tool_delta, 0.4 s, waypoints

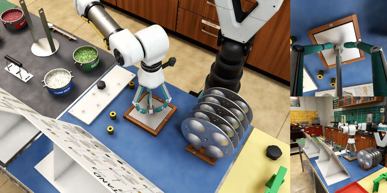R 17 837 607, 0 100 0, 12 0 -99, 33, tips 0 -23 199, 20 11 199, -20 12 199. Base. Camera 879, 0 79 62, 100 0 0

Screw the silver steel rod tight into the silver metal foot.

R500500502500500499471t500511499i487493497m514492497
